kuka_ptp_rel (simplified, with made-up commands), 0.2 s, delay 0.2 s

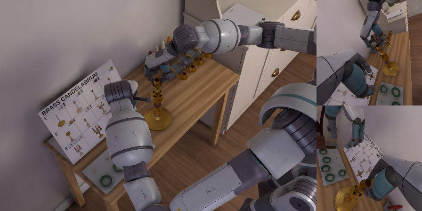R joints 65 23 -61 106 41 -78 30, 655 99 280, -1 0 -100, 79 61 -1, 11, tips 21 35 153, 24 77 154, 9 56 87. L joints 42 57 -26 112 77 -72 -15, 616 291 308, 0 -1 -100, -65 76 0, 44, tips 21 -26 153, 30 -90 154, 6 -90 154. Torso joints 549. Base. Camera -69 888 1485, 41 -45 -79, -75 -67 -1

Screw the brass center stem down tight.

R: GRIP(16.7)
R: SET_thumb({thumb_x -9.3, thumb_y 2.8, thumb_z 0.0})
R: SET_index({index_x 9.5, index_y -2.6, index_z 0.0})
L: PTP_REL {A1 0.05, A2 -0.05, A3 -0.04, A4 -0.03, A5 -0.04, A6 -0.04, A7 0.01}
L: GRIP(43.9)
